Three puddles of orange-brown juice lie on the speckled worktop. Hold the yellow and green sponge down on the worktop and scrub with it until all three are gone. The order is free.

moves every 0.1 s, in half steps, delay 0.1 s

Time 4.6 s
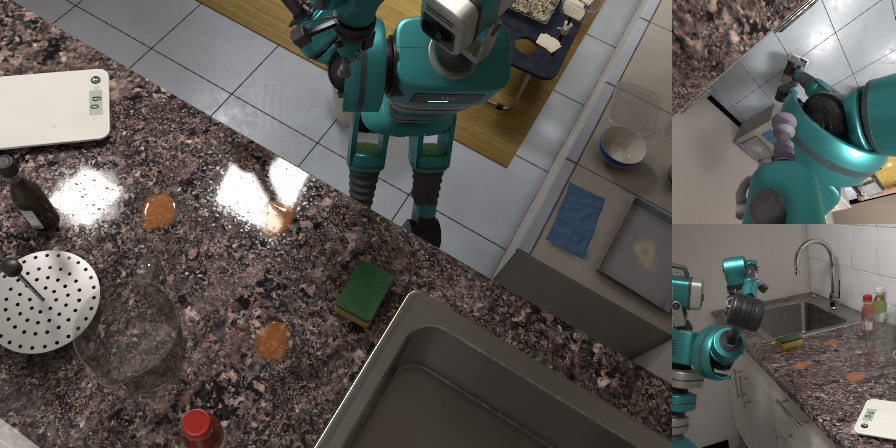C562 R518701431496600495440502580040e470675480

hold
R501502491497498499500
R504506475497496497500
R506512451494496494500
R509520429491494493500
R511526416489492493500
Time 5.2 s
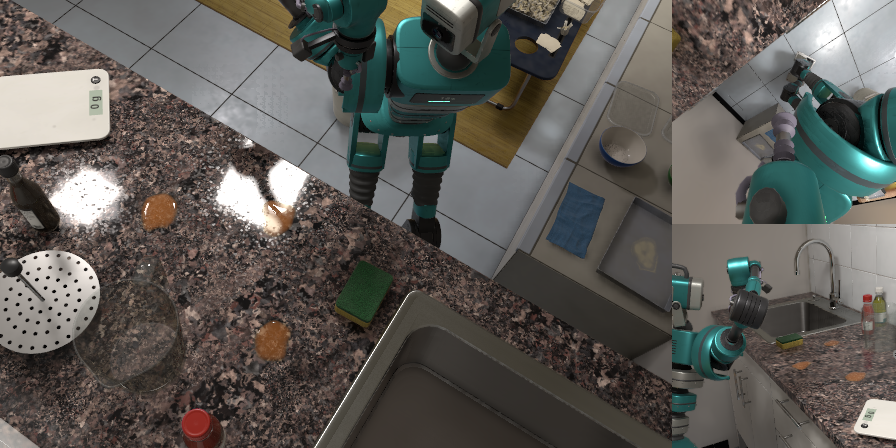C562 R519703424500600491438506578040e470674476

R511530409489492491500
R510532408489490491500
R510534408489490491500
R510536408489492491500
R511538409487492492500
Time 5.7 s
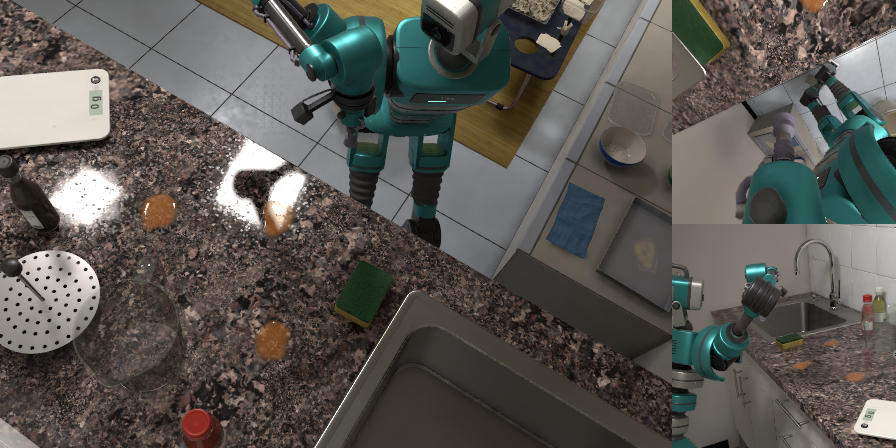C562 R522712399508598483432518571040e471669461

R509542410487492492500
R509544410489492491500
R510544412489492491500
R512546413489492491500
R513550415489492491500
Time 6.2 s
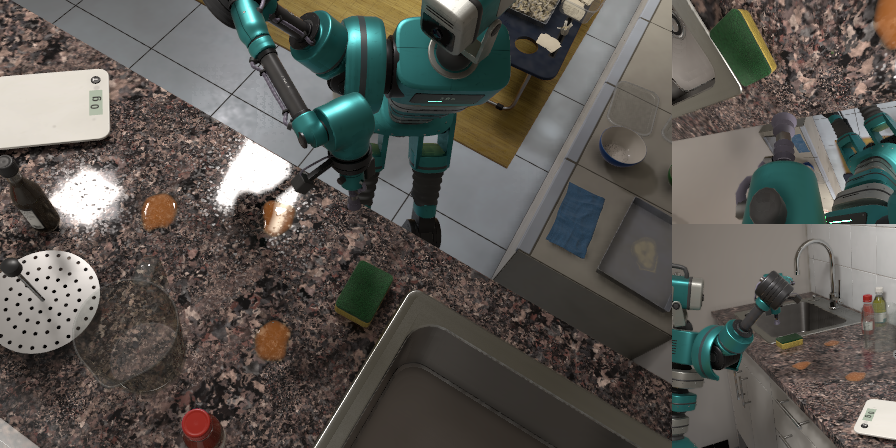C562 R525723375518595474429530564040e473669442

R514552417489494493500
R514552423492496496500e511528428
R516550431e511534428
R513540447e511528445
R510526467e507518466
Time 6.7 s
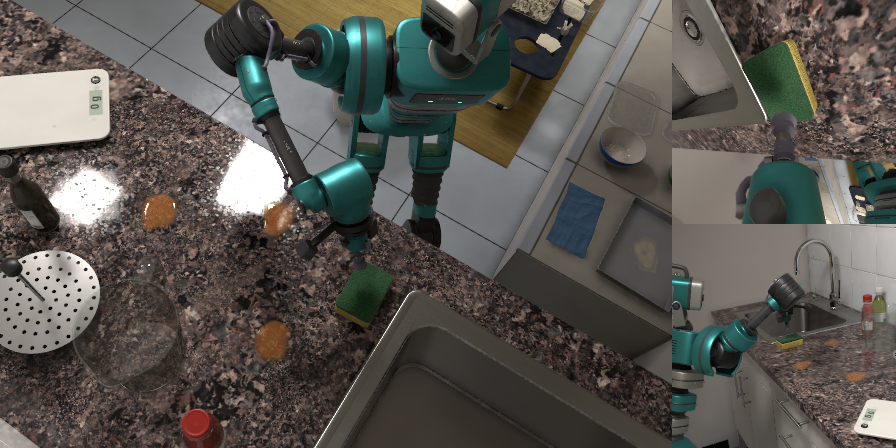C562 R529737354522593470428536559040e476676422

R505514483
hold
hold
hold
R500500500
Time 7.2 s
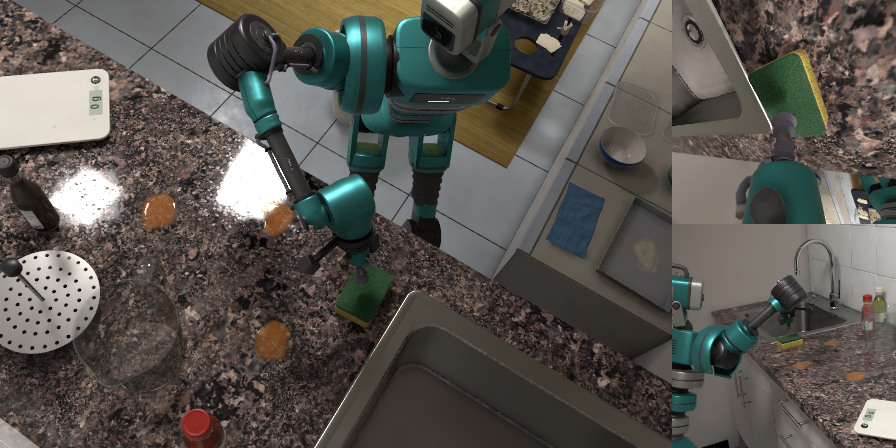C562 R530740351522593470428537559040e477678417

R503506497
R504514494501500497500
R507524491e498520482
R507534489501500497500e496528476
R507538489e500524477
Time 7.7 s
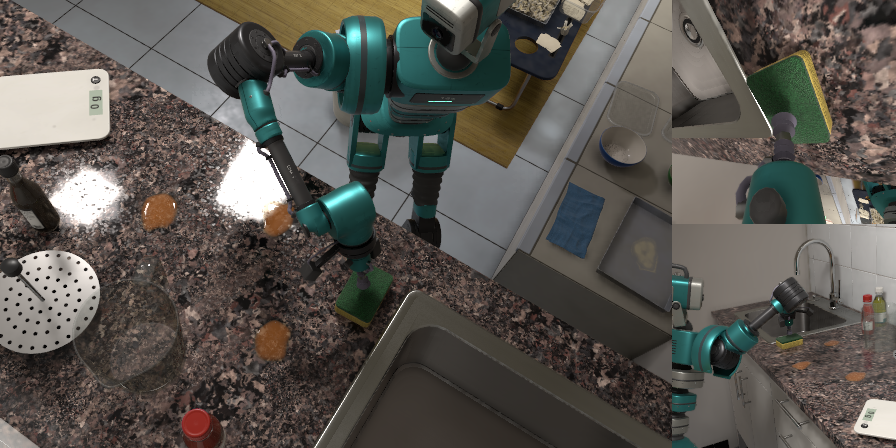C562 R531744349524593470428537559040e478680415

R507534491502500499500
R506524494
R502516495
R494510489501506497500
R483506481501512497500
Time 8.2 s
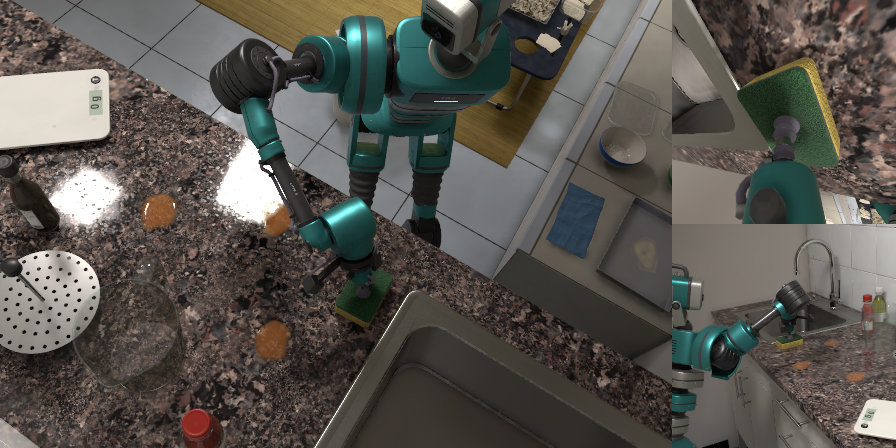C562 R533750347524593471429537560040e478684411

R465504468500522500500
R451504456498528501500
R439504453497530503500e492514496
R433504453496530506500e492516494
R430504457494526508500e496510495
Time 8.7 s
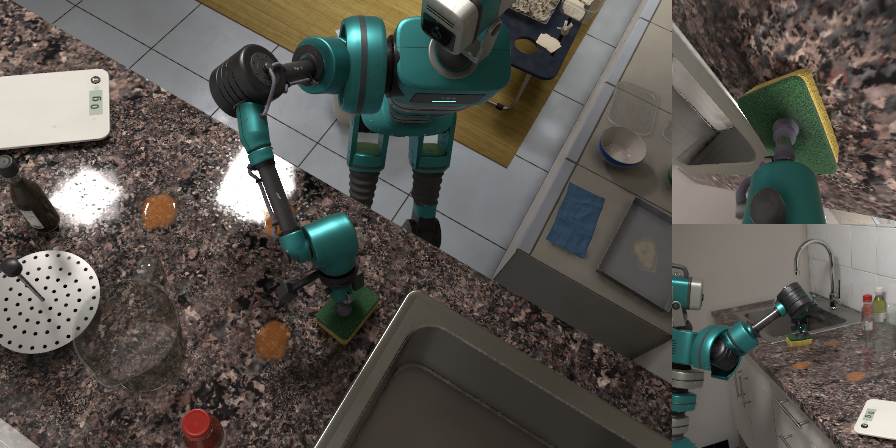C562 R521751337517592465444538574040e478686409

R429504459495518510500
R427504462498508511500
R427502462496498514500
R429504461497488516500
R431504458498480518500
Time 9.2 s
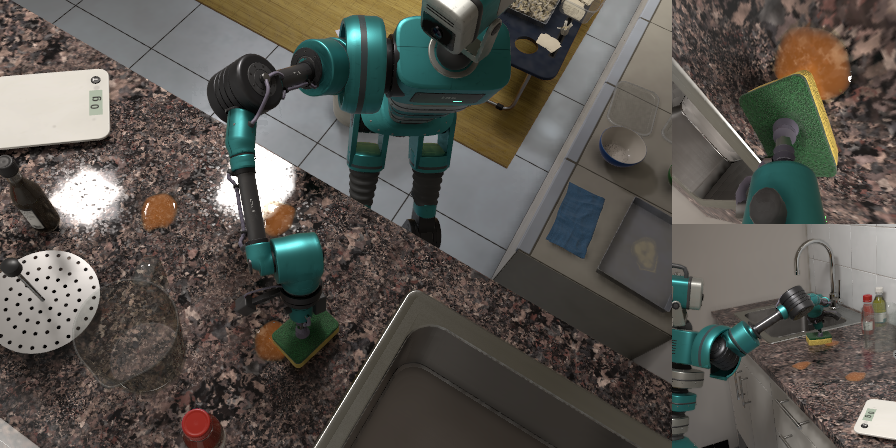C562 R503750326504592461446535576040e477689408

R436504456498476518500
R443504458498476518500
R457504466498480513500
R473504478499484509500
R489504499500486506500
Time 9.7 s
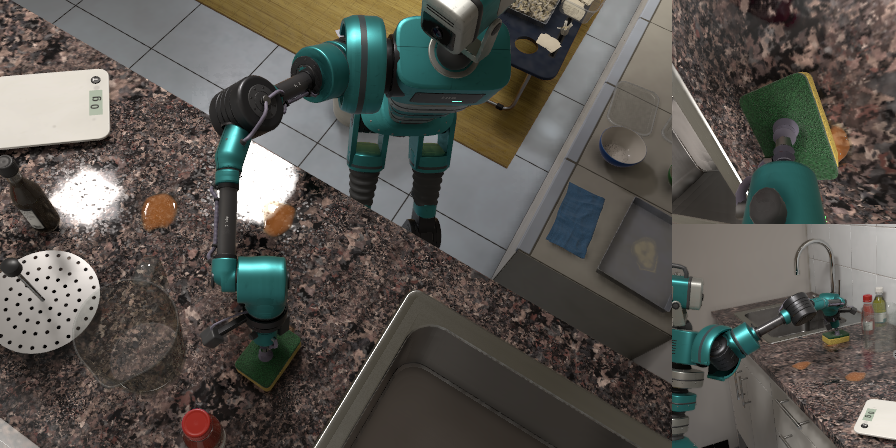C562 R489751316500592460428527563040e478696403

R501502521499486504500
R509502545500480506500
R512504566503474508500
R510504579503472509500e458488555
R507504582502474512500e457492559
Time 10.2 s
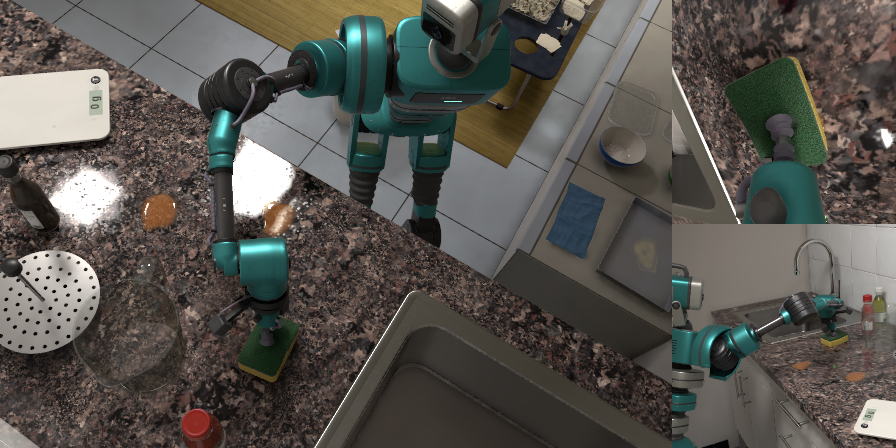C562 R491750327501592460416523549040e473693409

R502504584503478514500
R500504585503484514500
R495504584505492513500
R493504583506500513500
R493504585506510511500
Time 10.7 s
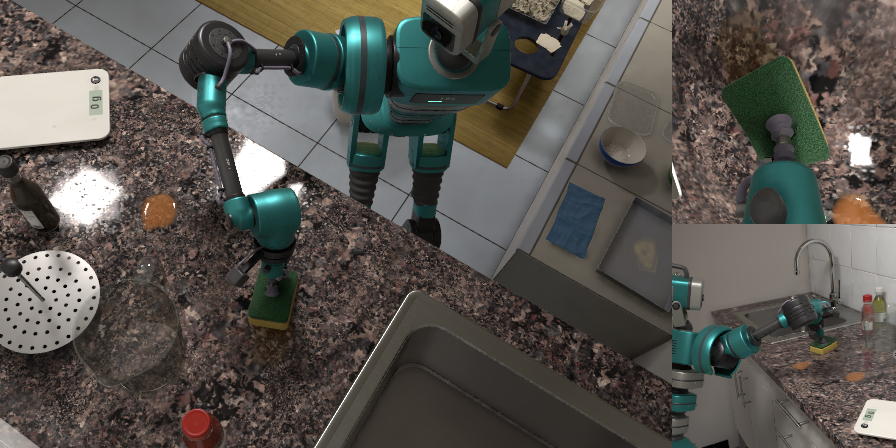C562 R491750349496592461408511537040e463691425

R495504584505518509500
R497504584506526504500
R501504582505530502500
R507504582504532499500e483510544
R511504581501534496500e483514544
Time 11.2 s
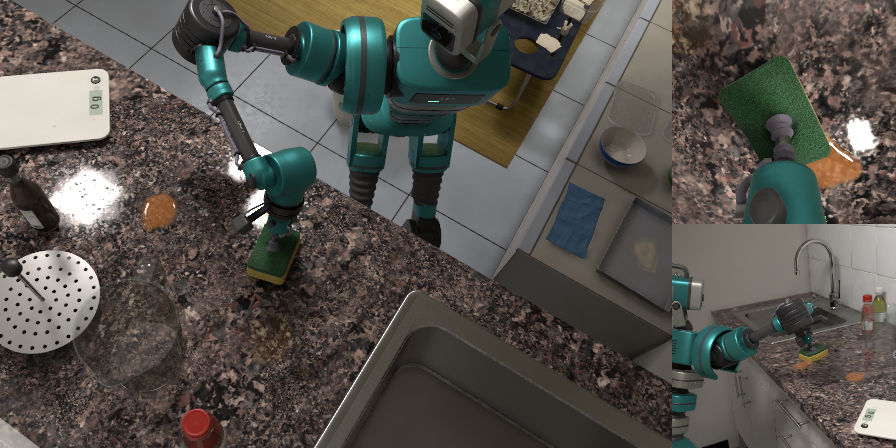C562 R490751371484593466417505555040e458689439

R514504576500536494500e487506543
R519502572500536494500e495498534
R520504563497536492500e499494528
R520504552497534492500
R518504540498528494500
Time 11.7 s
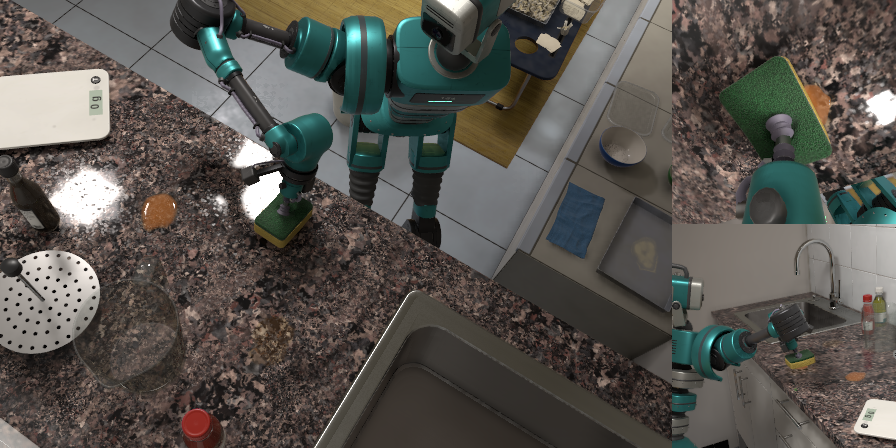C562 R495751389479593470440512579040e456690450

R515502531499522496500
R508502518501514497500
hold
hold
R493502498500504500500
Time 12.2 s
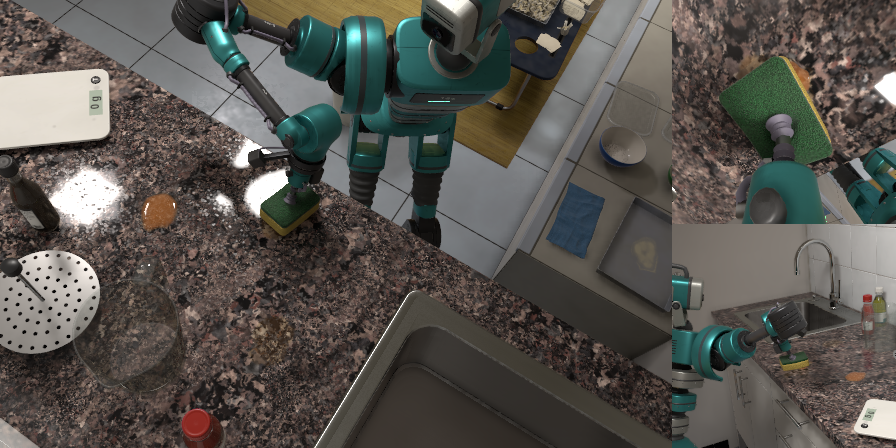C562 R497751394478593472451514586040e457688451

R483502493497508499500
R467504484497514499500
R452504478500518500500
R445502477500518500500
R446502478500514500500
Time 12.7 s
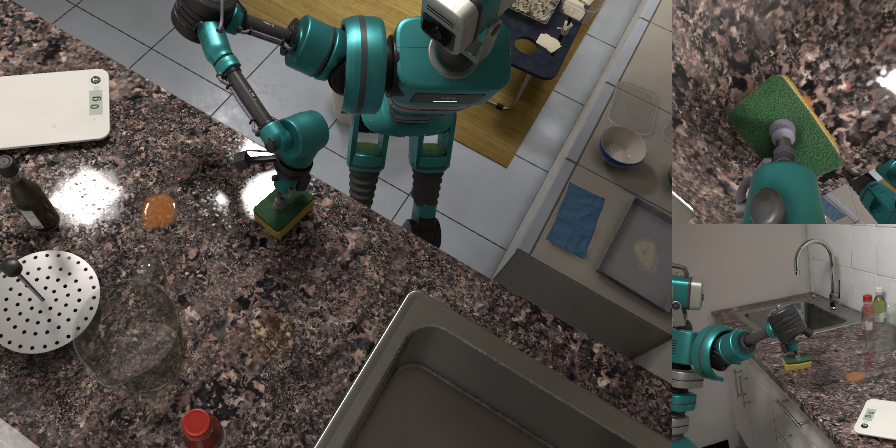C562 R489751390475593474461515591040e456690452

R459504485500510500500
R474504492
R491502503500504500500
R505502513500506500500
R512504517498506501500
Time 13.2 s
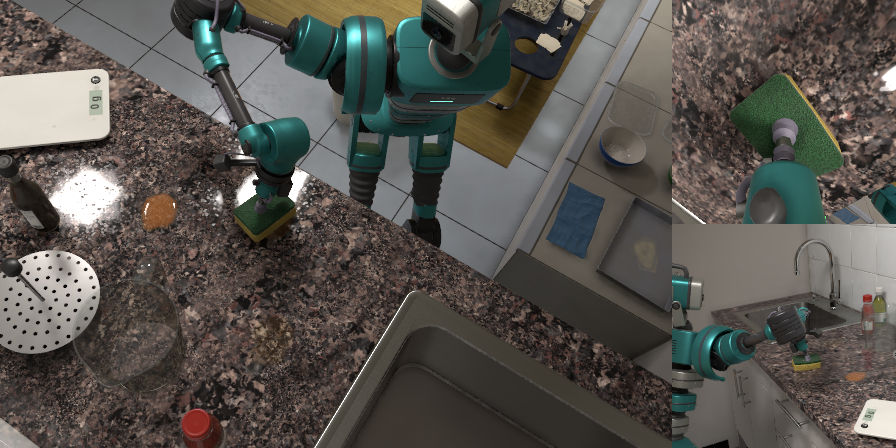C562 R482751388474593476468516594040e455691455

R512504517498506501500
R499502509500506500500
R481502500502506499500
R459504491499512498500
R440504487499518498500
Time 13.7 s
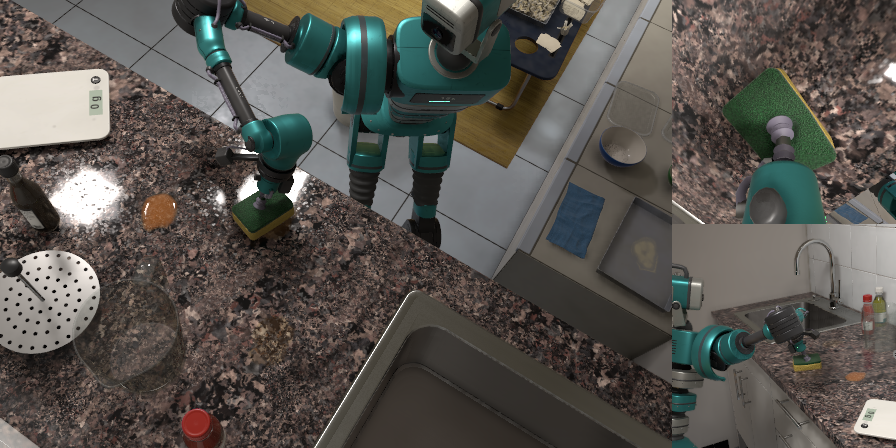C562 R481751390473593477474516595040e456690456

R428502487500520500500
R421502487499520503500
R421504491499518503500
R421504493501516502500
R422504495501510502500
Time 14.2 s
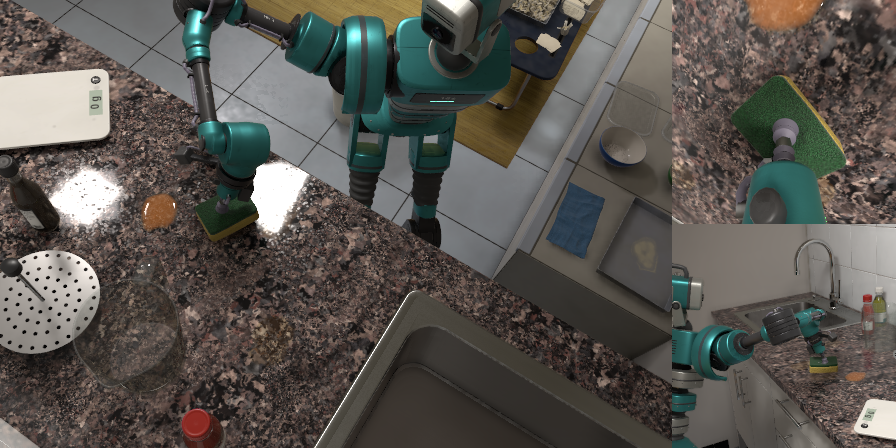C562 R462751387469593481491517598040e455691460

R420502496
R420502496499496503500
R420504494499490503500
R421504491501484502500
R422504489501482504500
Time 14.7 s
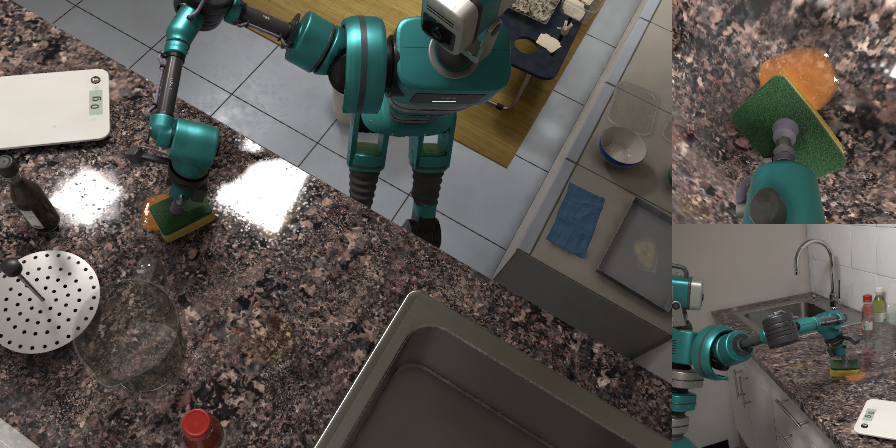C562 R441751385468593480489517598040e455692462

R426504488501480504500
R433504485501478504500
R447504489501482504500
R468506492501486504500
R490504501503490503500
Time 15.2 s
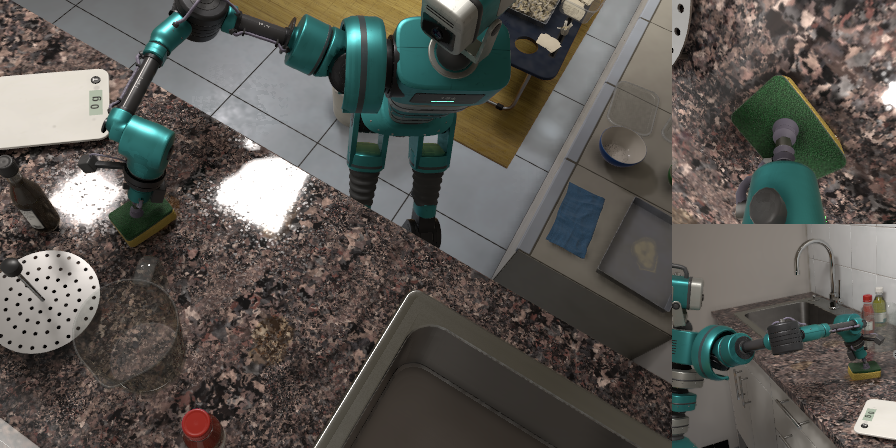C562 R425751382470592476472515595040e452698461

R509504514503492501500
R526504531505490502500
R537504546508488504500
R545504556508488504500
R549504561510490503500
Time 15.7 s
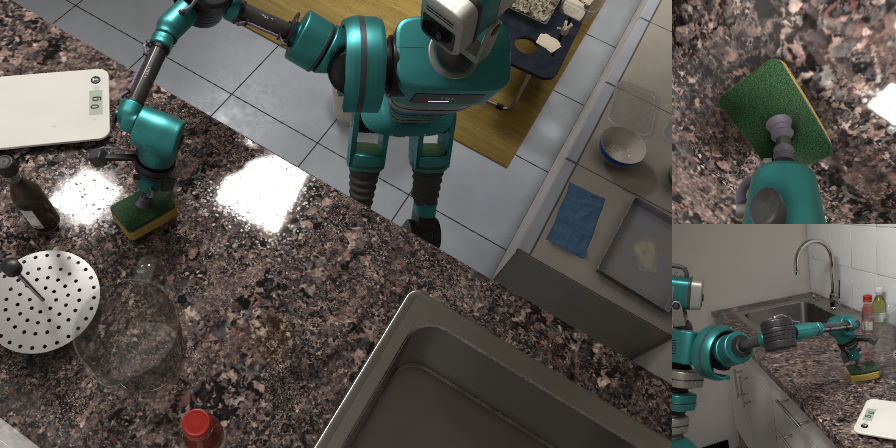C562 R430751389469592477462510592040e454694466

R549504561509492501500
R548504560509492501500
R549504557509490501500e525482547
R547504551507490502500
R535504541504492501500
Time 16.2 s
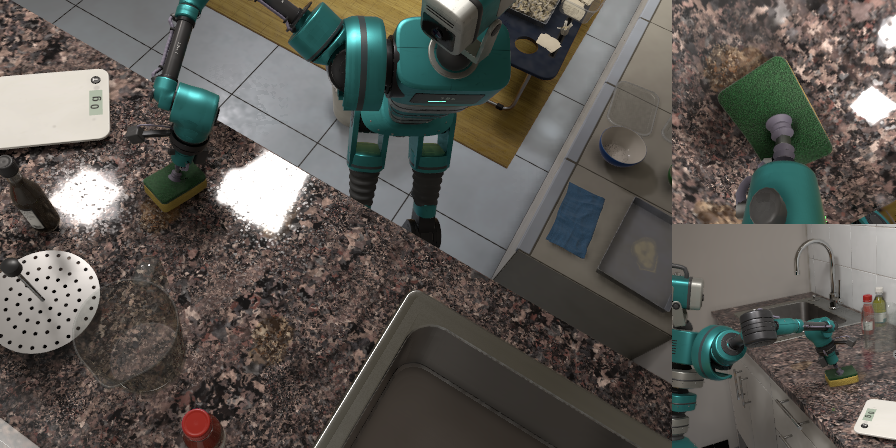C562 R443751405468593481454503589040e461686479

R524504526504494499500
R513504513
hold
hold
hold
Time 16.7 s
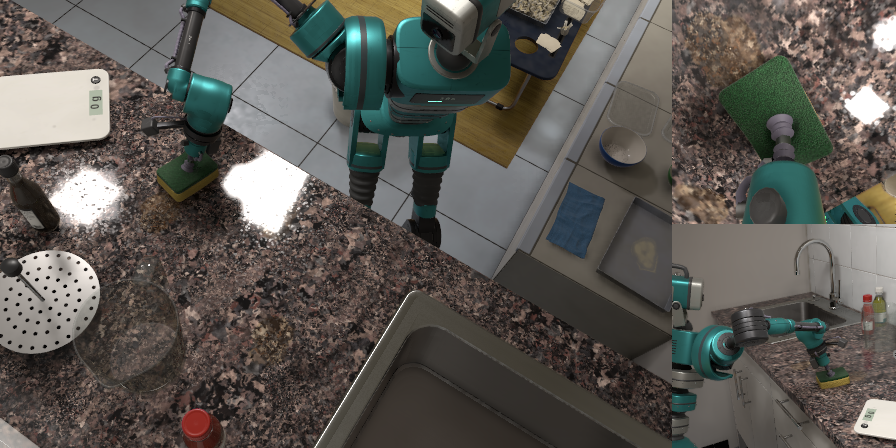C562 R447751409468593481451501587040e464684484

R504488499499500498500
R505470496497498499500
R509446484494498500500
R515426469491498499500e492512503
R519418457491498499500e483516489
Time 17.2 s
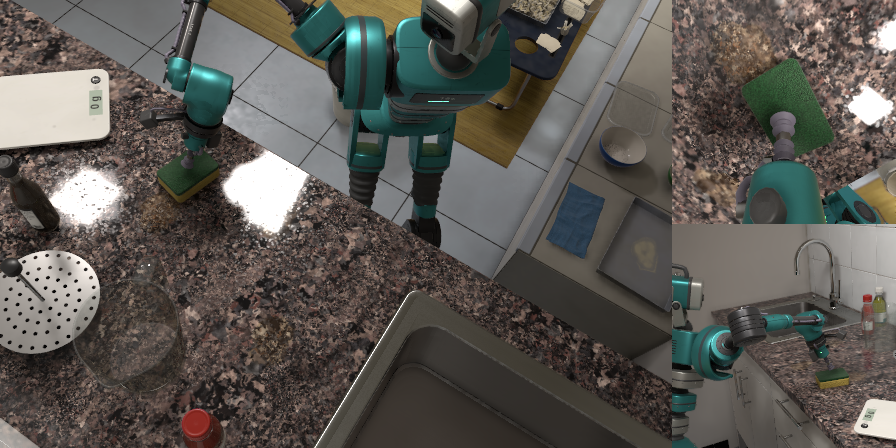C562 R448742407469593478451504587040e466683485

R521420450491500499500
R523428450494500500500
R522438454494498500500
R514458468
R510474480
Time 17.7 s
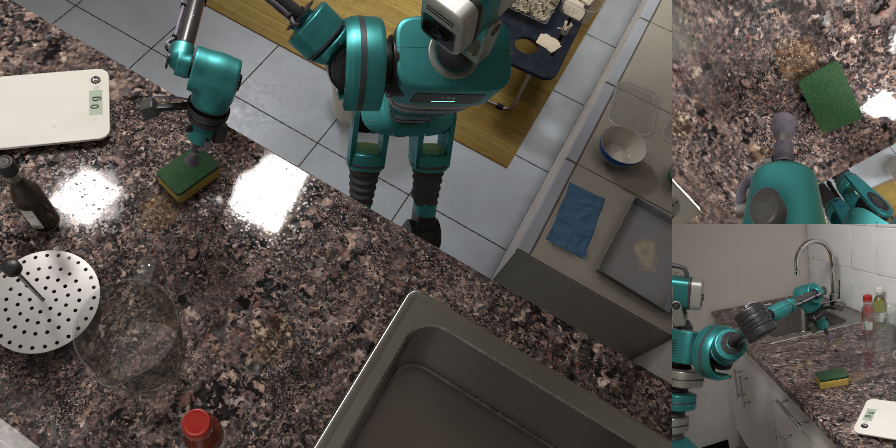C562 R454722394470591471450510586040e463682478

R504488488
hold
hold
hold
hold
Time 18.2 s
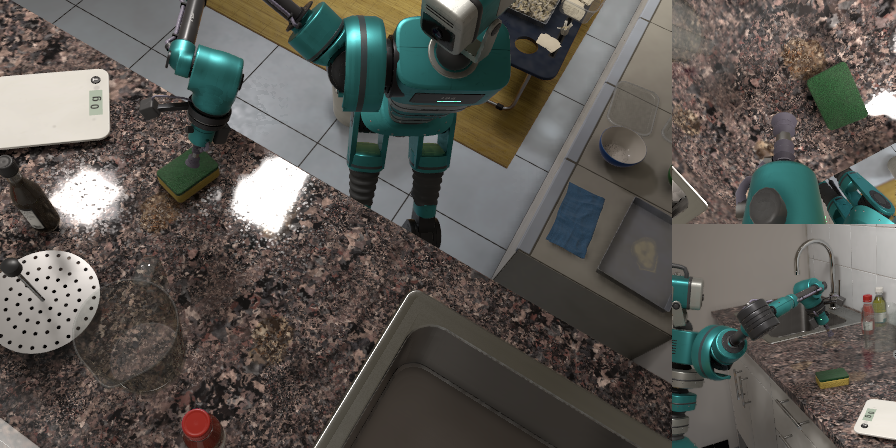C562 R455720392470591471450511586040e463681475

hold
hold
hold
hold
hold
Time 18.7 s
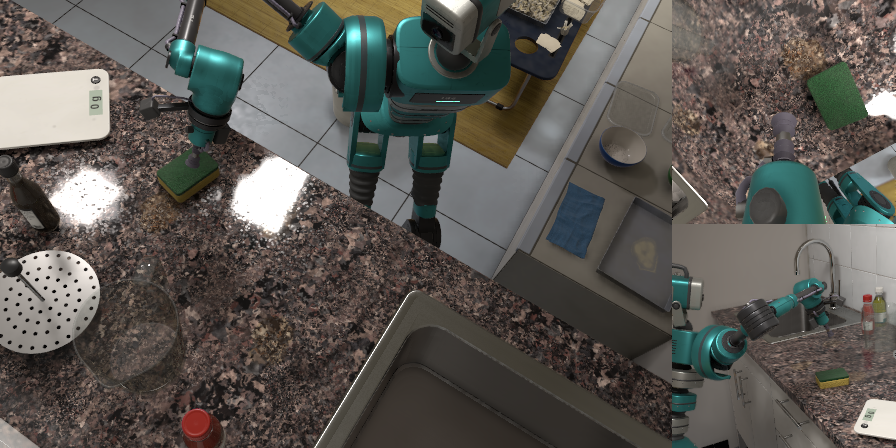C562 R455720392470591471450511586040e463681475

hold
hold
hold
hold
hold
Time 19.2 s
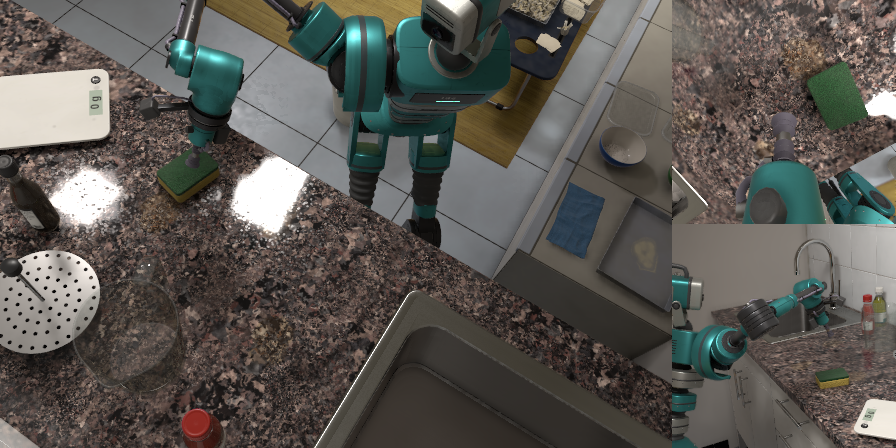C562 R455720392470591471450511586040e463681475

hold
hold
hold
hold
hold
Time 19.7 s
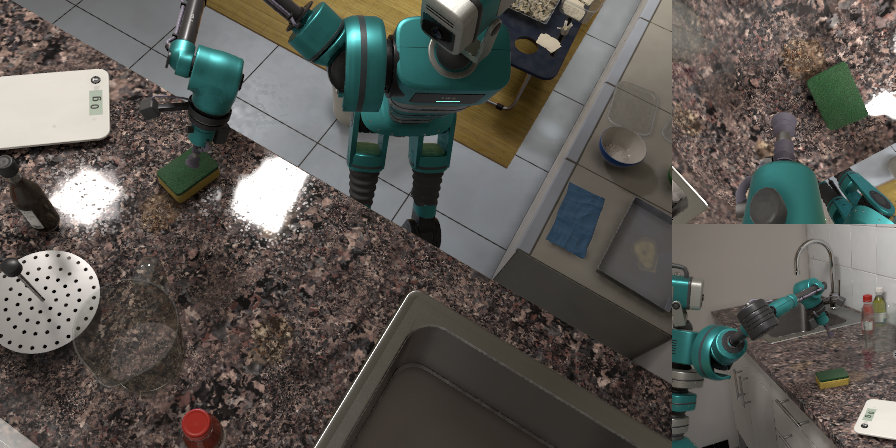C562 R455720392470591471450511586040e463681475

done
